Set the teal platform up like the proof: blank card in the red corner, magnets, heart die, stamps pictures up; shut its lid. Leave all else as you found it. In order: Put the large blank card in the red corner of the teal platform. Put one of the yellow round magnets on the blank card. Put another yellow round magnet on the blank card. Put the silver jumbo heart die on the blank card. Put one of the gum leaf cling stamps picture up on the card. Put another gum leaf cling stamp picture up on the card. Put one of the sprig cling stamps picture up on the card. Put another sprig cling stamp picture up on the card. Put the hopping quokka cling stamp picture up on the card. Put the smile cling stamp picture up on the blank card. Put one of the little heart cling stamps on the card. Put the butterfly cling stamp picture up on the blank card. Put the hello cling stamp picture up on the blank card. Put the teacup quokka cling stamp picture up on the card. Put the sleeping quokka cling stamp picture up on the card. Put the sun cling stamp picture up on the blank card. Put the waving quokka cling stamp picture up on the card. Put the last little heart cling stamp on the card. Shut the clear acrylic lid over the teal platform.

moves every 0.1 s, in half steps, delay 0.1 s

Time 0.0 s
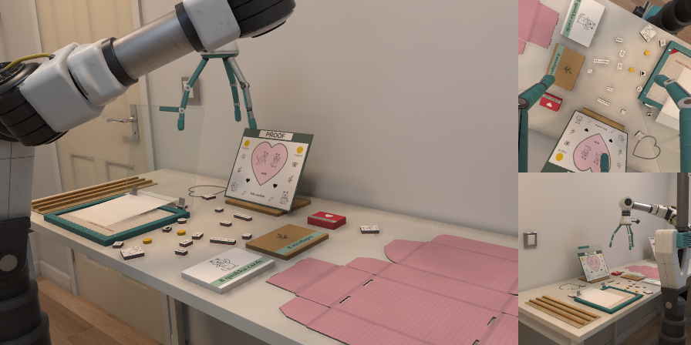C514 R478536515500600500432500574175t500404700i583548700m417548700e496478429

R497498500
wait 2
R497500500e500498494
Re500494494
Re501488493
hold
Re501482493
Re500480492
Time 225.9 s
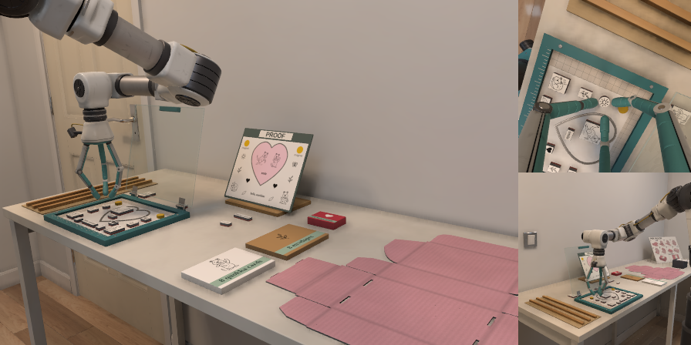C514 R389587562500600500575500566026t500481699i517510699m483510700e462510511

hold
Rt500497500i503502500m497502500
Rm495502501
Rt500497500i503502500m495502501
Rt500497500m495503501
Rt500498500m495503501
Rm495503501
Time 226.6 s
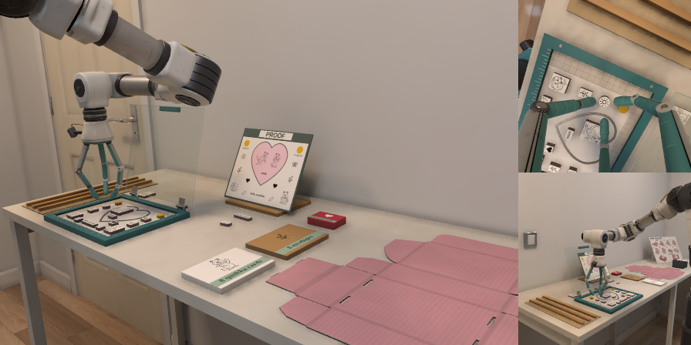C514 R389587562500600500575500566036t500477699i521512699m478513701e462510511

Rm495503501
Rm495503501
Rm495503501
Rm495503501
Rm495503501
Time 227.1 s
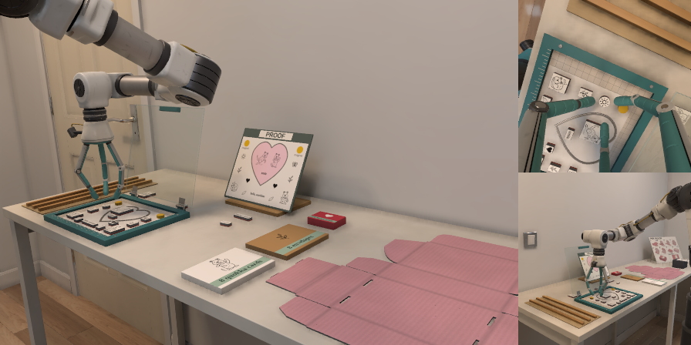C514 R389587562500600500575500566043t500476699i521512699m470517702e462510511

Rm495503500
Rm495503500
Rm495503500
R504492496m478513499
R512484489500504503500m478513499
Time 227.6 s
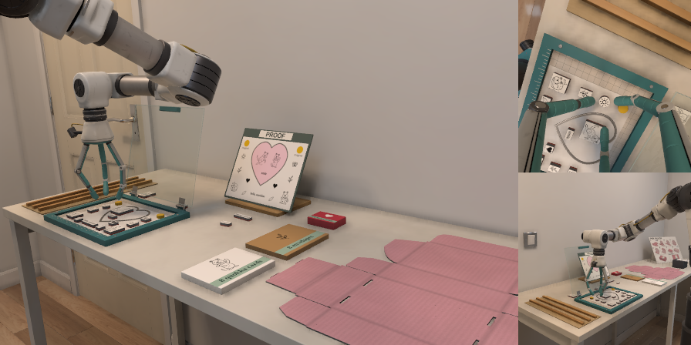C514 R389587562500600500575500566049t500476699i521512699m462522703e462510511

R534472477500510506500m478513498
R563464460500520508500m483510497
R593454441499528513500m486508498
R617448427498534517500m490506499
R628444421497538519500m492504499
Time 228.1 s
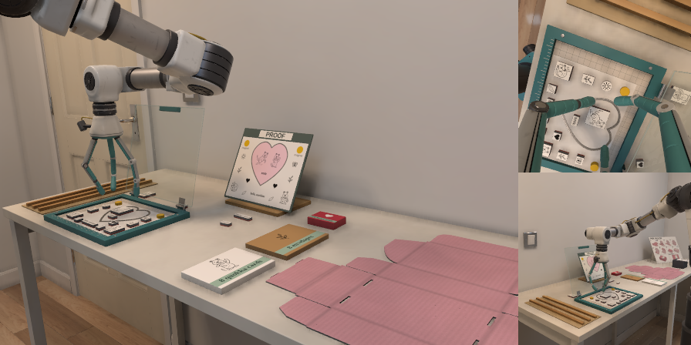C514 R398582557496600501581503559074t500476699i521512699m429541700e472502504

R628442421495538517500m495503499
R623442423494538519500
R625442421492538517500e520232424
R629440422491540519500e493252421
R639440426494542519500e479304406
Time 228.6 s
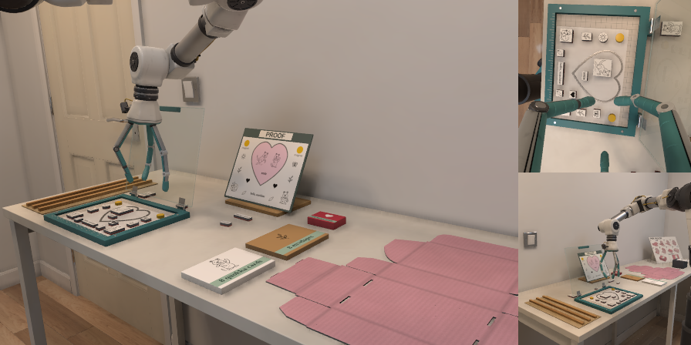C514 R425570539482598500593517533081t500476699i521512699m421546699e488447481

R647446441494542522500
R654464469496540523500
R653484506497534524500
R643510551500526524500
R628528585503520521500
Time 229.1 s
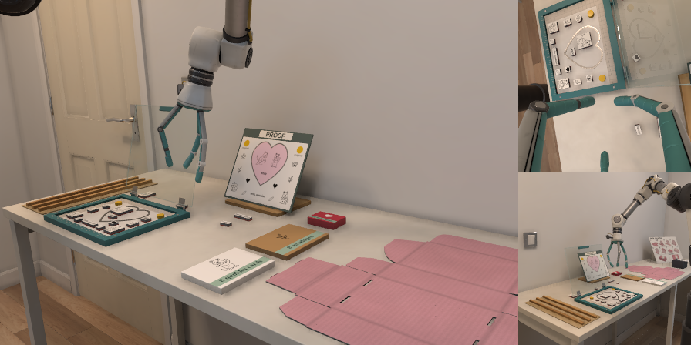C514 R455562532467594503594533506081t500476699i521512699m421546699e487433464

R611538610502516518500
R581542622499516516500
R525542628496514510500
R464544624492512506500
R411542611490510502500
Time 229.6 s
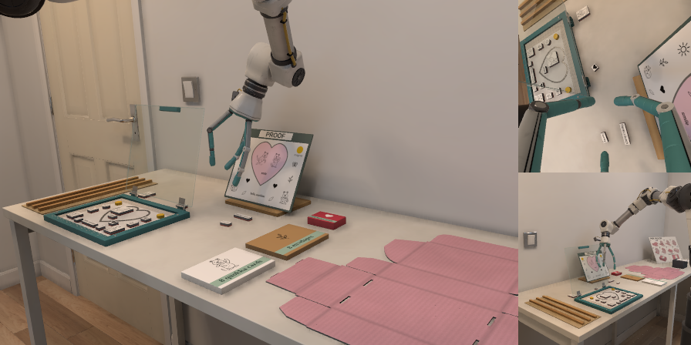C514 R473569552456590507590544496081t500476699i521512699m421546699e490451474

R381538600490508502500
R367536591492506500500
R366534586493504502500
R377534580493504502500
R394532564
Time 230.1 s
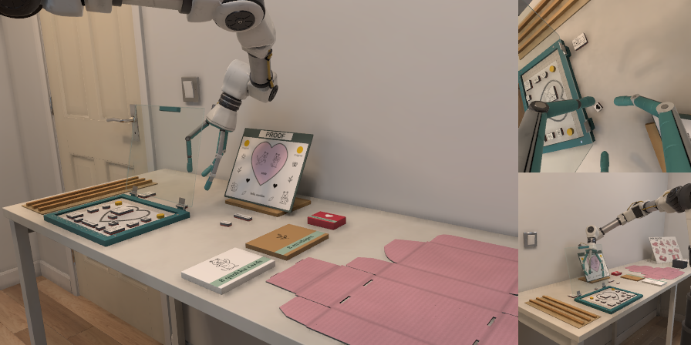C514 R449579575454589503588546488081t500476699i521512699m421546699e485478493

R423530538497502500500
R451524515
R477514501
R491506498500500500500
hold
